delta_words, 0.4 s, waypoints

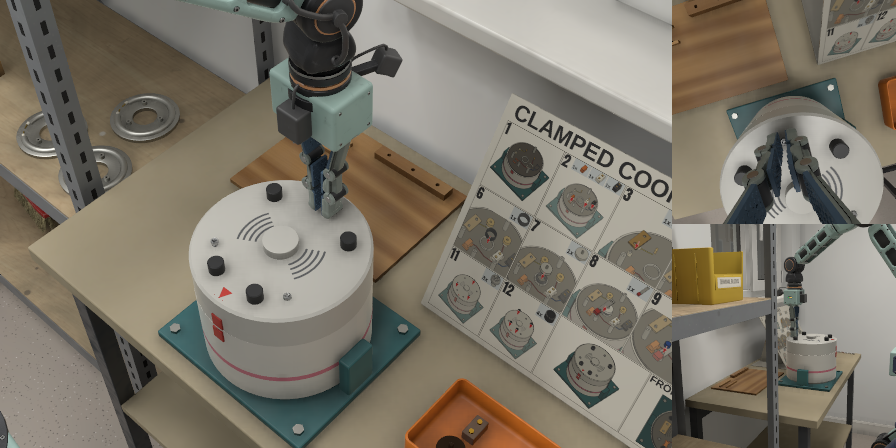R -28 835 770, 0 100 0, 72 0 -69, 7. Base. Camera 1754, -1 75 66, 100 2 0

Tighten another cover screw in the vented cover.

R near 1 ccw 10 open 10 B500500500
